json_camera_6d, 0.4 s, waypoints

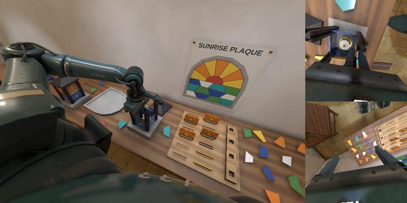R 452 101 81, 0 74 68, -78 -43 46, 110. L -61 72 538, 0 74 67, -51 58 -64, 15. Base. Head 39 42. Camera 522, 0 -74 -67
{"right": {"position": [0.452, 0.101, 0.081], "rotation": [-0.630, 0.524, -0.573, -0.777, -0.425, 0.464], "gripper": 0.110}, "left": {"position": [-0.061, 0.072, 0.538], "rotation": [0.860, 0.341, -0.379, -0.510, 0.580, -0.635], "gripper": 0.015}, "base": [0.000, 0.000, 0.000], "head": [0.682, 0.741]}

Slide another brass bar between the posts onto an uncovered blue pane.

{"right": {"position": [0.452, 0.101, 0.082], "rotation": [-0.630, 0.524, -0.573, -0.777, -0.425, 0.465], "gripper": 0.110}, "left": {"position": [-0.062, 0.042, 0.510], "rotation": [0.860, 0.342, -0.379, -0.511, 0.580, -0.635], "gripper": 0.015}, "base": [0.000, 0.000, 0.000], "head": [0.681, 0.741]}
